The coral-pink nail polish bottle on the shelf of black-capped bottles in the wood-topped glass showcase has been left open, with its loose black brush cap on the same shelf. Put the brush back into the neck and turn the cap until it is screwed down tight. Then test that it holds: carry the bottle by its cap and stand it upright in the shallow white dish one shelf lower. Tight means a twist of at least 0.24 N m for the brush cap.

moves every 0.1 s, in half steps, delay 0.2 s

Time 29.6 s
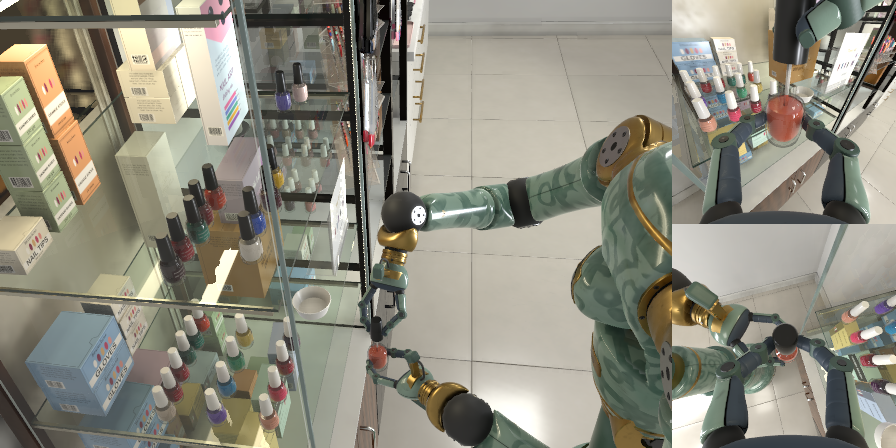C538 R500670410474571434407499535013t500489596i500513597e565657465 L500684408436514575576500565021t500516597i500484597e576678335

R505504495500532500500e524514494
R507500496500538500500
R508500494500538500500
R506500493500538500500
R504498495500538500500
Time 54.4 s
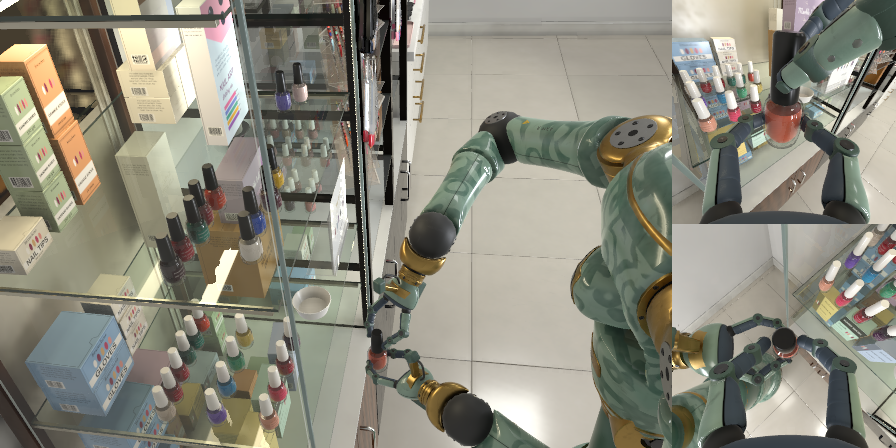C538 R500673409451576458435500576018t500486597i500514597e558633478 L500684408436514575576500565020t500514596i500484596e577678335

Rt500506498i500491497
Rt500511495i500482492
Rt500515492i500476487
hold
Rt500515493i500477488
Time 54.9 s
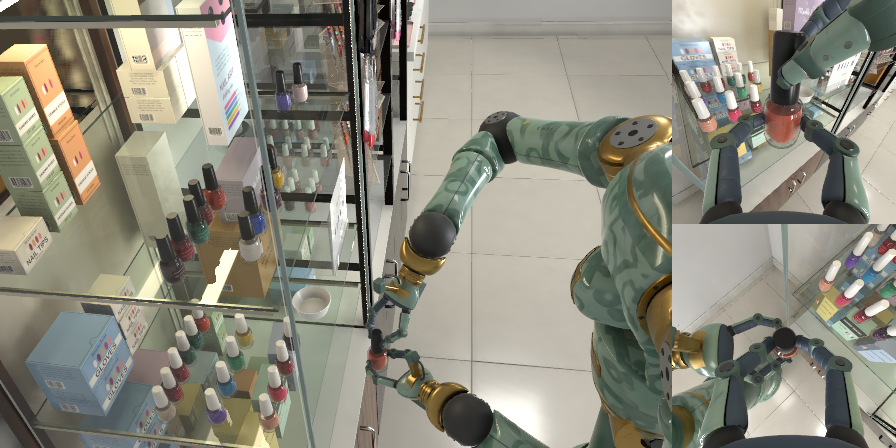C538 R500673409451576458435500576013t500489596i500512597e558633478 L500684408436514575576500565020t500514596i500484596e577678335

hold
Rt500512494i500480490
Rt500506498i500489496 Lt500475485i500536476
Lt500490496i500515495
Lt500501500i500499500
Rt500508497 Lt500503500i500498500
Lt500505500i500496500
Lt500514500i500488500
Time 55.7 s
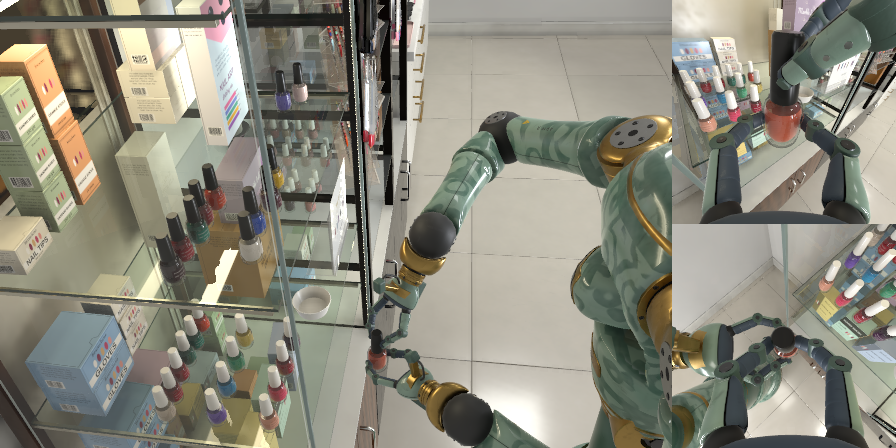C538 R500673409451576458435500576013t500488597i500512597e558633478 L500684408436514575576500565023t500515596i500482597e577678335

Li500489500
Lt500508501i500493500
hold
hold
hold
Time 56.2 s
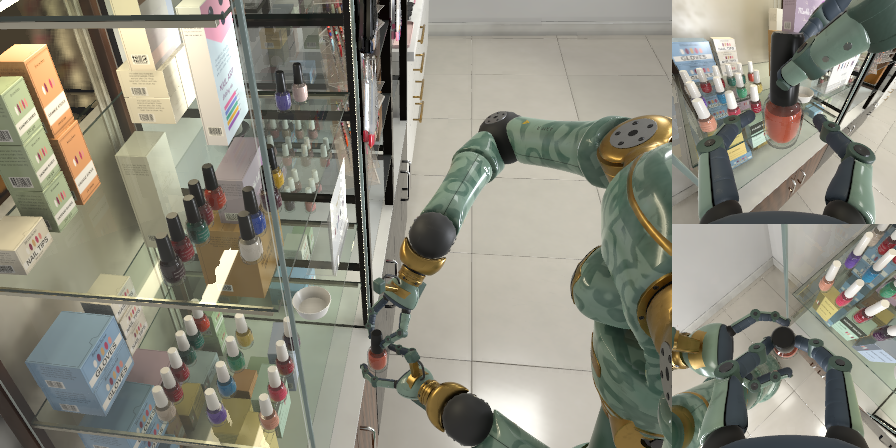C538 R500673409451576458435500576013t500488597i500512597e558633478 L500684408436514575576500565048t500530596i500471597e577678335

hold
R500498500 L503498497
R491498510 L509498492
R483498524500502500500 L513496483
R478502548500512500500 L520494474
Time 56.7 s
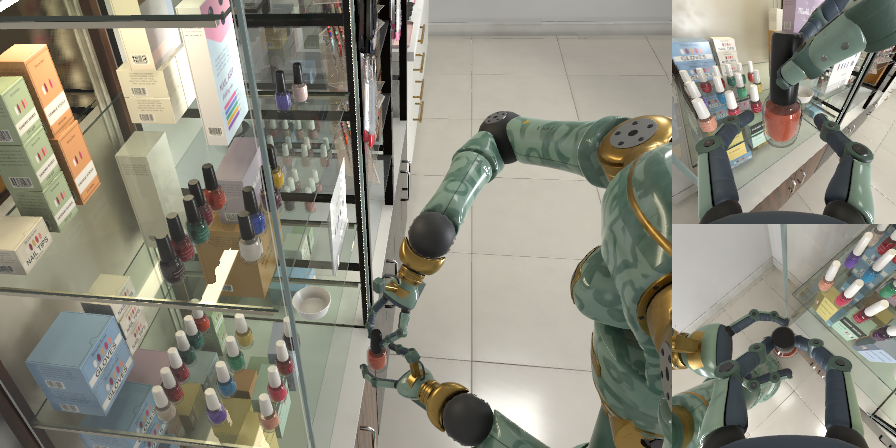C538 R500673409451576458435500576013t500488597i500512597e558633478 L500684408436514575576500565048t500530597i500471597e577678335

R478508564500522500500 L526494468
R484514572500530500500 L530492467
R487518573500534500500 L528492466
R490520572502536501500 L523494471
R489518570502536501500e519496507 L516496480
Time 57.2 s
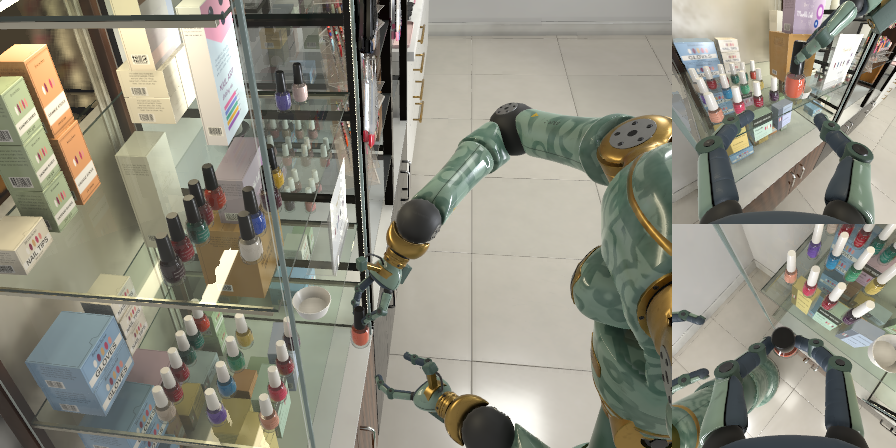C538 R494676425444576467450501586013t500488597i500512597e562631481 L506683401436514575576500565048t500530597i500471597e582677329

R489518570500538500500e515496506 L510496488
R488518571500536500500
R485520573500536500500
R480520571500536500500
R466522567500534500500
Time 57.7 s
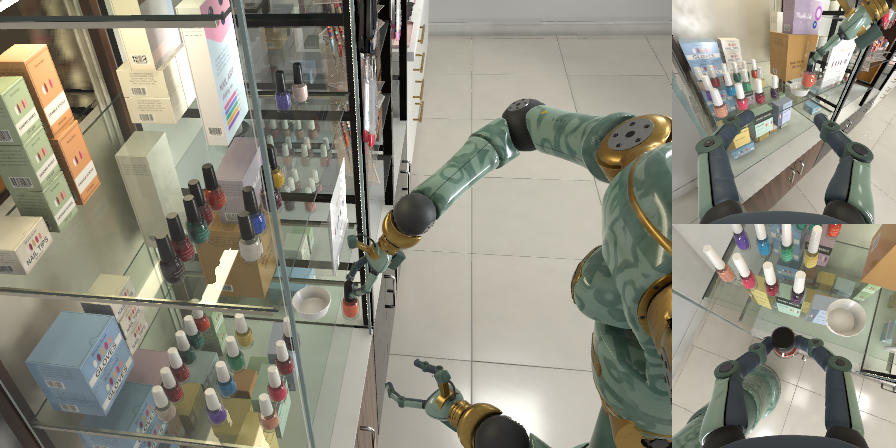C538 R490681445437577488481500598013t500488597i500512597e568630483 L509682397436514575576500565048t500530597i500471597e585676324

R453522563500530500500
R442520556502526501500
R439518547502522501500
R450514536500516500500
R464508523500510500500
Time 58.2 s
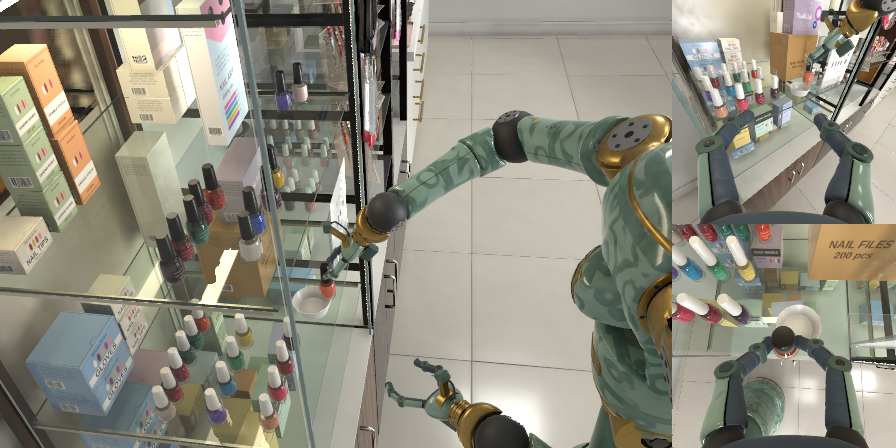C538 R478688463436577506510500600013t500488597i500512597e563634480 L509682398436514575576500565048t500530597i500471597e585676324

R482502512502506501500
hold
R503498497500500500500
R503498497
hold
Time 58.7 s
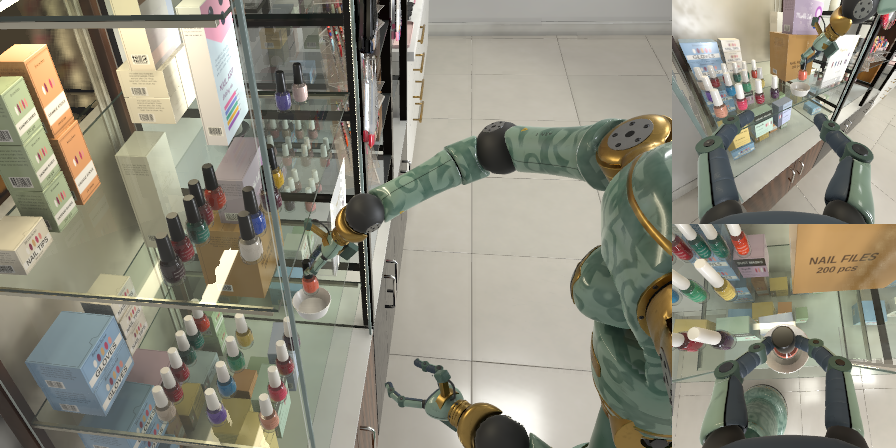C538 R471690468437577511517500599013t500488597i500512597e557636475 L509682398436514575576500565048t500530597i500471597e585676324

hold
hold
hold
hold
hold
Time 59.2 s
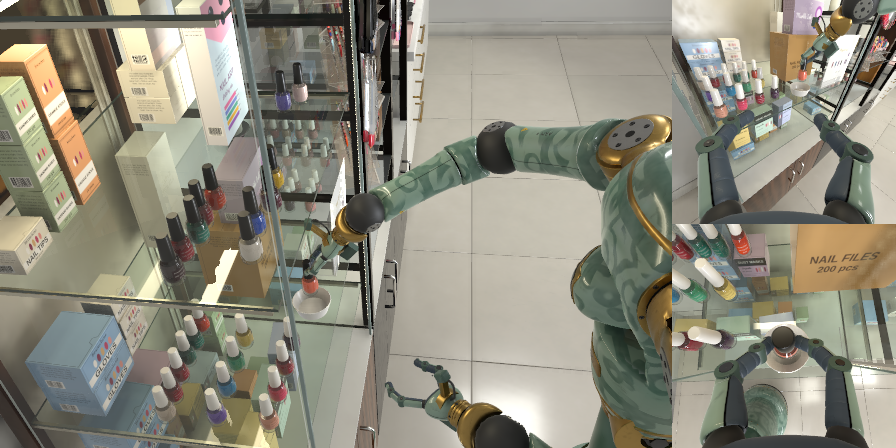C538 R471690468437577510517500599013t500488597i500512597e557636475 L509682398436514575576500565048t500530597i500471597e585676324

R501516496498500501500
R499534496
R501540496498500501500
R503534497
R503526497
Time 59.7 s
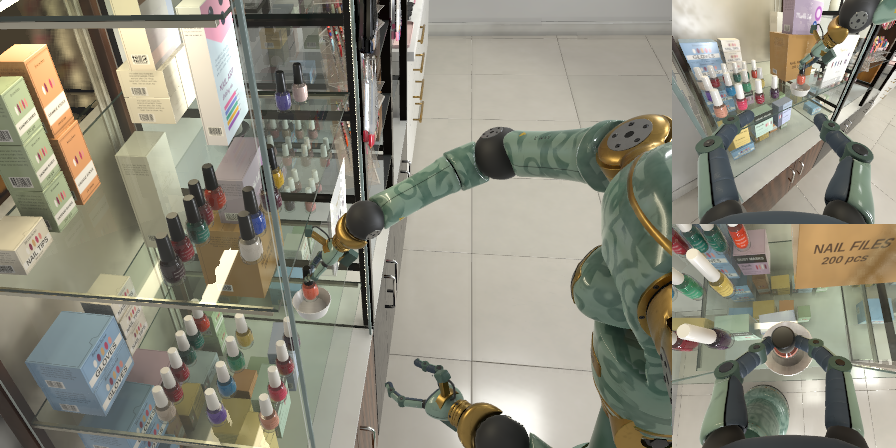C538 R470695468436577509517502599013t500488597i500512597e556638474 L509682398436514575576500565048t500530597i500471597e585676324

R501518496
R501512496
R503506497
R504504499
Rt500510496i500487496 L501500498
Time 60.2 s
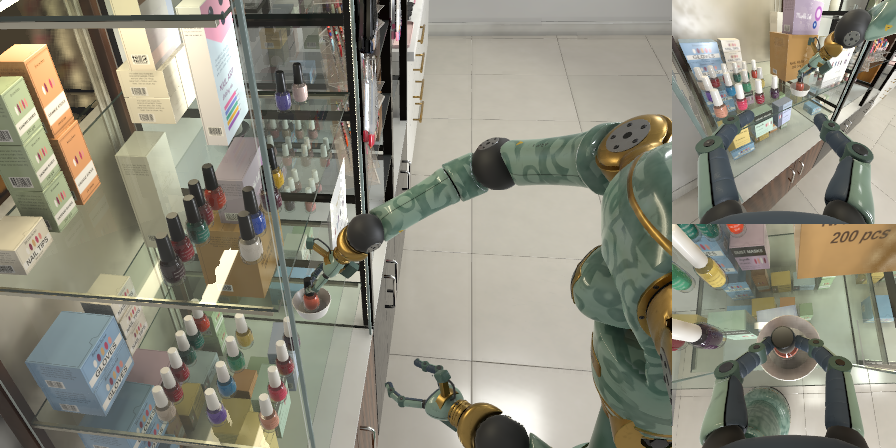C538 R470701468436576509517502599013t500488597i500512597e555641472 L509682398436514575576500565048t500530597i500471597e585676324

Rt500511495i500485494
Rt500513494i500483493
Rt500510496i500486495
R502500501t500503499i500495499
Rt500499500i500501500
Rt500497500i500503500
R504498499t500495500i500505500
R512492495t500486500i500514500
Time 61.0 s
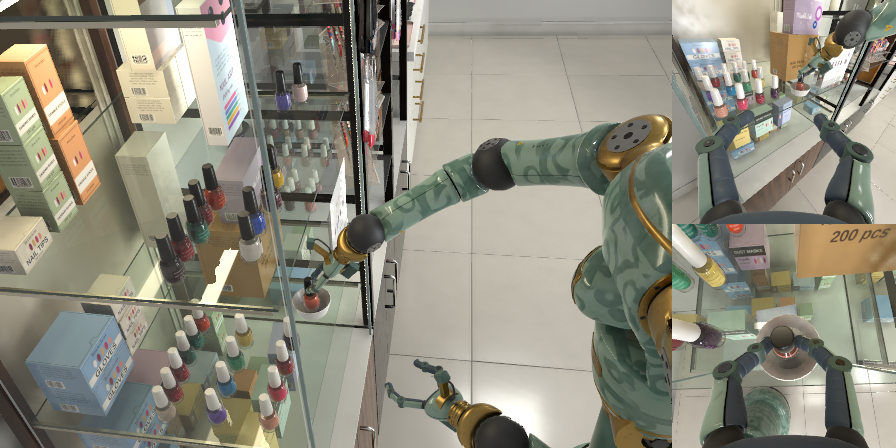C538 R470701468436576509517502599015t500487596i500513597e555642471 L509682397436514575576500565048t500530597i500471597e585676324

R525484493t500489500i500511500
R544476490
R562472488
R575470486
R582470484
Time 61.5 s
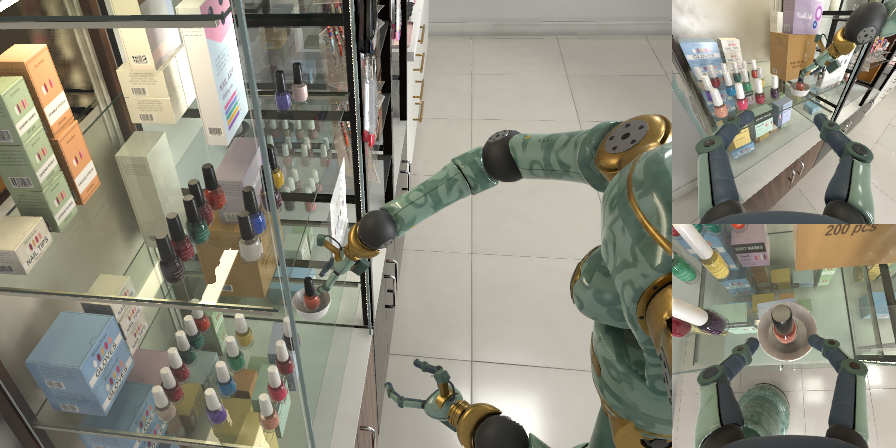C538 R477698467436577509517502599040t500474596i500525597e560640475 L509682398436514575576500565048t500530597i500471597e585676324

R586470483e560466532
R587472481
R587472481
R584472482
R569476484
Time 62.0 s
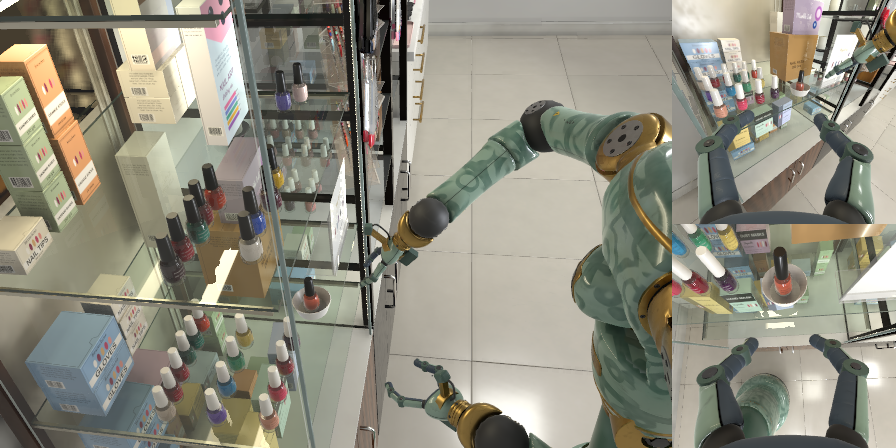C538 R499691463436576509517502599041t500474596i500525597e576633484 L509682398436514575576500565048t500530597i500471597e585676324

R549482487
R525490493
R509496496
hold
hold
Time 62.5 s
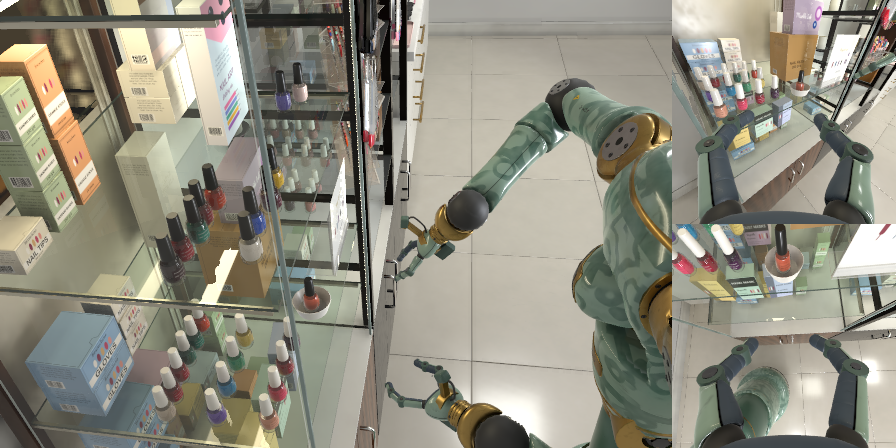C538 R512686461436576509517502599041t500474596i500525597e587625488 L509682398436514575576500565048t500530597i500471597e585676324

hold
hold
hold
hold
hold
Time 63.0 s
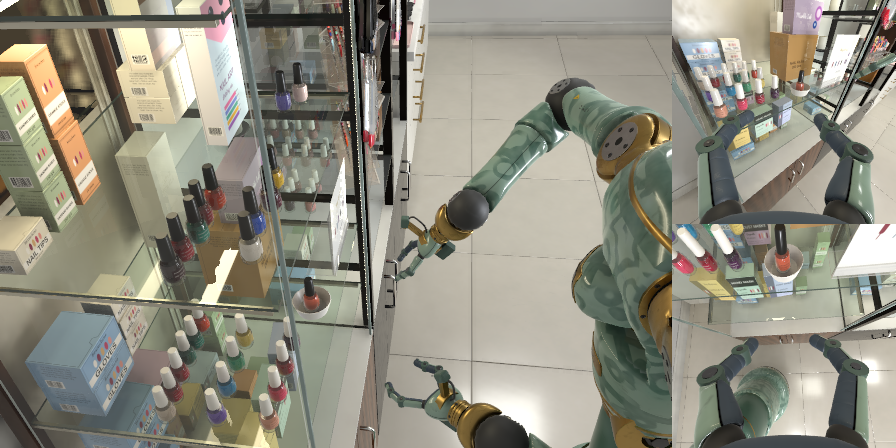C538 R512686461436577509517502599041t500474596i500525597e587625488 L509682398436514575576500565048t500530597i500471597e585676324

hold
hold
hold
hold
hold
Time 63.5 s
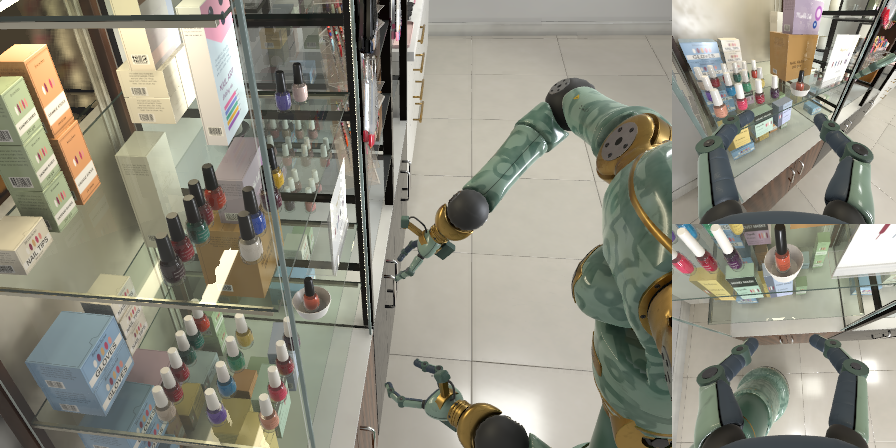C538 R512686461436577509517502599041t500474596i500525597e587625488 L509682398436514575576500565048t500530597i500471597e585676324

done
